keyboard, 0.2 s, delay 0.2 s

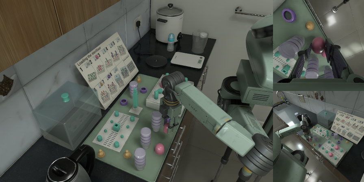R 127 738 646, -1 100 0, 52 0 -85, 39. Base. Camera 1701, -1 64 77, 100 2 0

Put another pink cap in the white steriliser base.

> d11 r13 w30 e1 x5
